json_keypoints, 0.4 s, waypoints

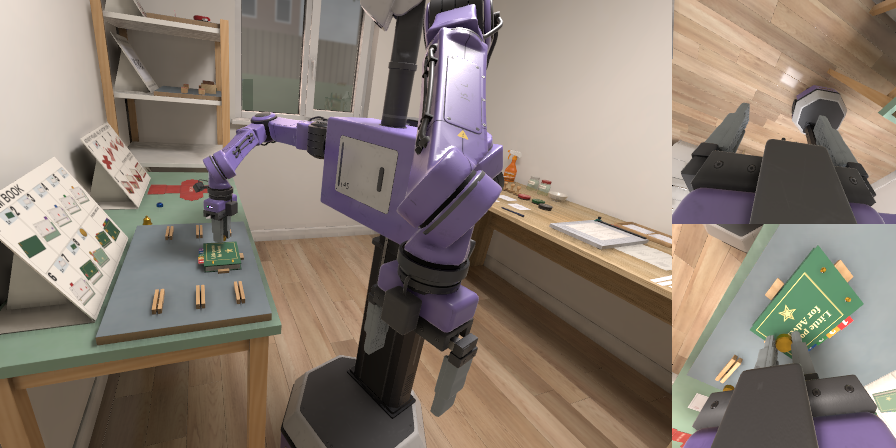R 360 -323 839, -1 -1 -100, 83 55 -1, 23. L 426 418 996, 0 0 -100, 0 -100 0, 94. Base. Camera 704 587 1294, -60 -70 -38, -78 62 10
{"right": {"points": [360.8, -322.3, 959.4, 342.1, -335.1, 839.6, 377.9, -311.2, 839.2]}, "left": {"points": [425.6, 418.1, 1115.8, 425.7, 361.2, 995.8, 425.7, 475.2, 995.9]}, "base": [0.0, 0.0, 0.000]}

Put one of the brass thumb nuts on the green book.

{"right": {"points": [389.9, -280.8, 963.2, 388.4, -291.3, 843.3, 391.3, -271.5, 843.2]}, "left": {"points": [425.7, 418.4, 1115.7, 425.8, 361.3, 995.7, 425.8, 475.3, 995.7]}}
